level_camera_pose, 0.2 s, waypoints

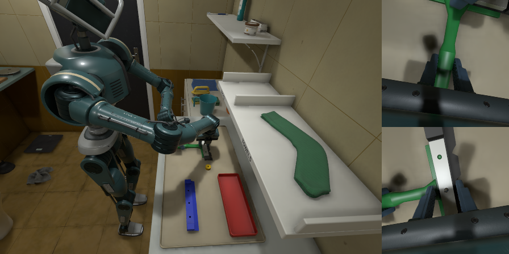R 110 674 687, -4 95 30, 99 0 12, 38. L -9 681 675, 41 91 5, 10 1 -100, 26. Base. Camera 704, 3 63 77, 100 -5 0
R527668422496595530599500512038 L498670419541591505510501400026 B500500500

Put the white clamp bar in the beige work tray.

R528669421497595530599500512000 L498670419541591505509501400000
